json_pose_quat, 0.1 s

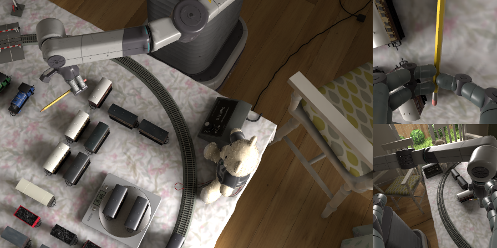R 530 -254 357, 12 94 -31, 95 -20 -23, 126, tips 0 -75 146, 12 74 147, -12 74 147. L 711 -66 52, 10 20 -97, -28 -93 -22, 0, tips 0 11 130, 12 -7 131, -12 -7 131. Camera 1125 483 1336, -35 -14 -92, -50 86 6
{"right": {"position": [0.530, -0.254, 0.357], "rotation": [0.437, -0.668, -0.459, -0.389], "gripper": 0.126, "thumb": [0.000, -0.075, 0.146], "index": [0.012, 0.074, 0.147], "middle": [-0.012, 0.074, 0.147]}, "left": {"position": [0.711, -0.066, 0.052], "rotation": [0.108, -0.983, 0.145, -0.033], "gripper": 0.000, "thumb": [0.000, 0.011, 0.130], "index": [0.012, -0.007, 0.131], "middle": [-0.012, -0.007, 0.131]}}

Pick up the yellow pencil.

{"right": {"position": [0.530, -0.253, 0.358], "rotation": [0.437, -0.669, -0.460, -0.388]}, "left": {"position": [0.702, -0.040, 0.084], "rotation": [0.115, -0.974, 0.174, -0.086], "thumb": [0.000, -0.001, 0.122], "index": [0.012, 0.002, 0.125], "middle": [-0.012, 0.001, 0.126]}}
